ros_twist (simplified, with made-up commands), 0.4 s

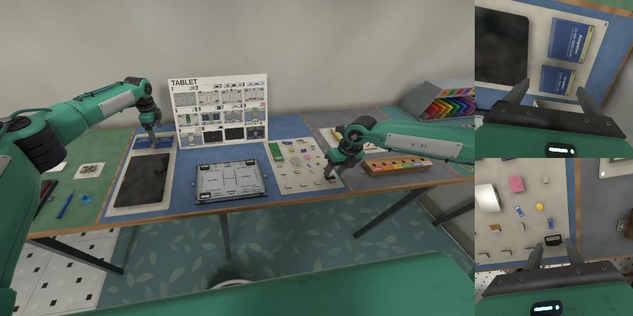R 498 -442 27, -1 0 -100, 4 -100 0, 46. L 796 258 65, -1 0 -100, 100 -1 -1, 98. Base. Camera 132 -12 575, 67 -10 -74, -14 -99 0

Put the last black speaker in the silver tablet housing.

right_twist: {linear: {x: 0.000, y: 0.005, z: 0.001}, angular: {x: 0.00, y: 0.00, z: 0.00}}
right_gripper: {position: 0.046}
left_twist: {linear: {x: 0.000, y: 0.000, z: 0.000}, angular: {x: 0.00, y: 0.00, z: 0.00}}
left_gripper: {position: 0.098}
cmd_vel: {linear: {x: 0.000, y: 0.000}, angular: {z: 0.000}}
